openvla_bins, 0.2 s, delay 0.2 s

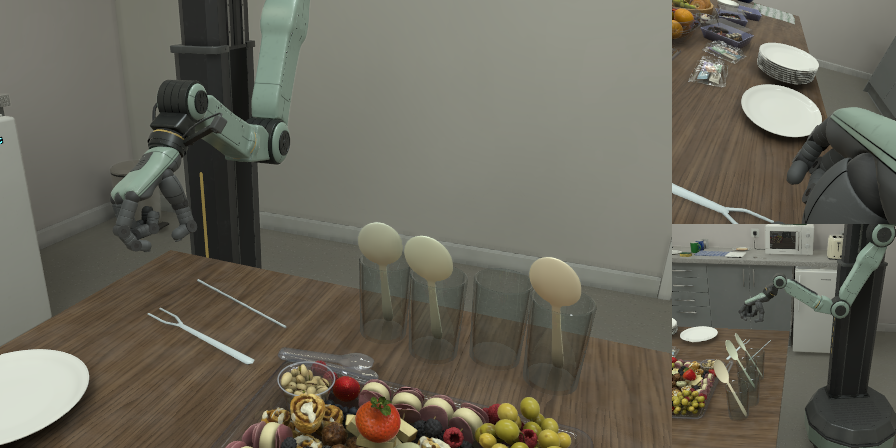R -281 38 947, 22 96 15, -65 26 -71, 24, tips 22 26 129, 22 87 130, 8 52 89, -13 49 80. Camera 490, 1 -93 -36

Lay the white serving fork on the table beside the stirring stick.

128 123 128 128 128 128 55 128 128 128 128 128 128 128 128 128 128 128 128
